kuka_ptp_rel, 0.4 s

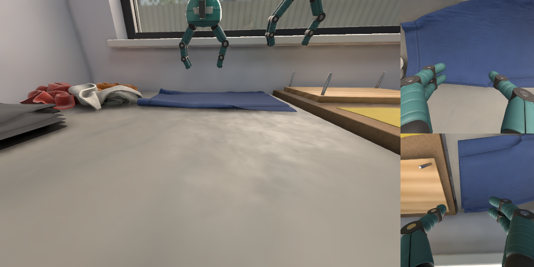R joints 120 79 -70 82 93 -95 -44, 615 -345 989, 21 -5 -98, 25 97 1, 79, tips 0 -49 146, 12 48 147, -12 48 147. L joints 134 18 -86 43 -80 83 -50, 641 -95 928, 21 -5 -98, -25 -97 0, 80, tips 0 49 145, 12 -48 147, -12 -48 146. Torso joints 358. Base. Head -9 26. Camera 183 -14 910, 89 -14 -44, -15 -99 0

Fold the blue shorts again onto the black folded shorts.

R: PTP_REL {A1 1.81, A2 6.22, A3 0.36, A4 5.96, A5 6.42, A6 -5.71, A7 1.22}
R: GRIP(79.5)
L: PTP_REL {A1 1.08, A2 -1.71, A3 1.52, A4 1.94, A5 3.84, A6 6.15, A7 3.73}
L: GRIP(80.0)
